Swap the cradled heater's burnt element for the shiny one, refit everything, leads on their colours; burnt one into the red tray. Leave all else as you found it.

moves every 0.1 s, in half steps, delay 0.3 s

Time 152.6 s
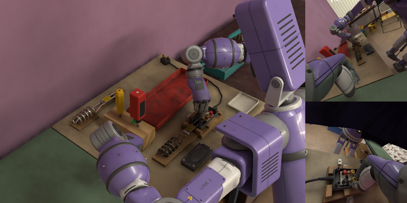C540 R552756542500600499529499404001t514536624i516561625m506544564r490542557e613708570 L490736457500600500451500413000t521456580i517454624m506456575r490460566e512693375

hold
R500500500500500500500
hold
hold
hold
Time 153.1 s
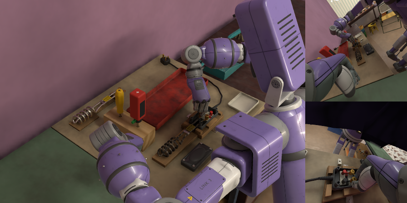C540 R551756542500600498529498404002t515536624i516560624m506545562r490543556e613708570 L490736457500600500451500413000t521456580i517454624m506456575r490460566e512693375

R500500500500500500500
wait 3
Rt501511497i502490497r500501500
Rt501505499i501496499
Rt500499500i500501500r500499500
Rr500499500
Rt500498500i500502500
Ri500501500
Rt500499500
hold
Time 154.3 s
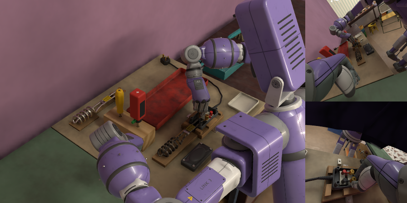C540 R551756542500600498529498404004t516534624i516562625m506545562r490542556e612708570 L490736457500600500451500413000t521456580i517454624m506456575r490460566e512693375

Ri500498500
R503502501503514501500t501499500
R506502501504532499500
R507502503502554499500
R504502502500576500500e571500514
R502502503500588500500i500499499
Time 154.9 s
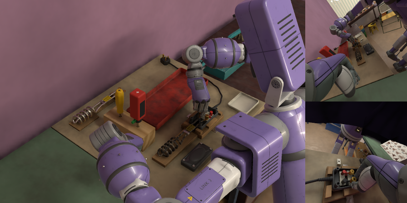C540 R551756542500600499522499402005t515533624i516562625m506545562r490542556e613708570 L490736457500600500451500413000t521456580i517454624m506456575r490460566e512693375

R501500502499590498500
R501498502500590500500i500498499e577486505
R499500503500590500500
R499500503500590500500i500497499
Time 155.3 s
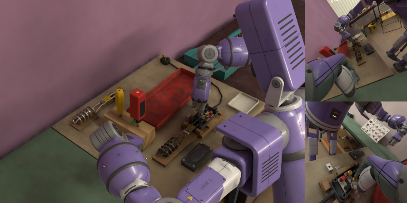C540 R552756542501600500466501406006t516533624i516562625m506545562r490542556e627708573 L490736457500600500451500413000t521456580i517454624m506456575r490460566e512693375

R501500502500590500500
R502500499501590502500t499500500i500497499
R502500499500586500500
R501498502500560500500i500496500
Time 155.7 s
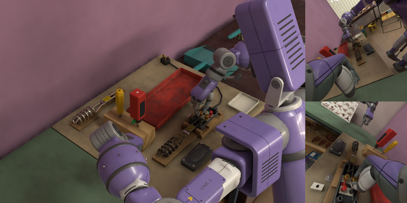C540 R552756542501600500415501447005t516533624i516562624m506545562r490542556e641705574 L490736457500600500451500413000t521456580i517454624m506456575r490460566e512693375

R499498503501528502500
hold
hold
R500502500500498500500t500499500i500499500m500499506r500499505
